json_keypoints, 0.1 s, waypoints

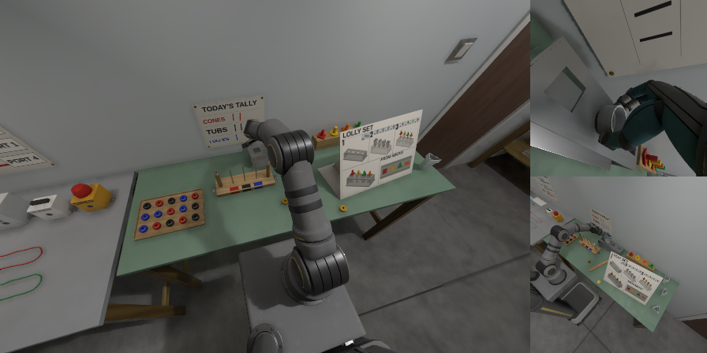R 632 -53 96, -10 -43 -90, 97 -25 1, 39, tips 13 13 104, 18 65 105, 3 64 105. Base. Camera 12 140 694, 58 -16 -80, -26 -97 0
{"arm": {"points": [644.2, -1.3, 203.7, 603.4, -45.6, 95.8, 660.3, -60.1, 96.2], "thumb": [12.8, 13.3, 104.1], "index": [17.9, 64.7, 105.2], "middle": [3.2, 64.4, 105.1]}, "base": [0.0, 0.0, 0.000]}

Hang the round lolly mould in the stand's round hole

{"arm": {"points": [644.1, -1.4, 196.8, 610.1, -47.3, 88.8, 653.6, -58.4, 89.2], "thumb": [13.8, 28.4, 101.2], "index": [17.0, 53.3, 103.5], "middle": [3.1, 59.4, 104.1]}, "base": [0.0, -0.9, 0.000]}
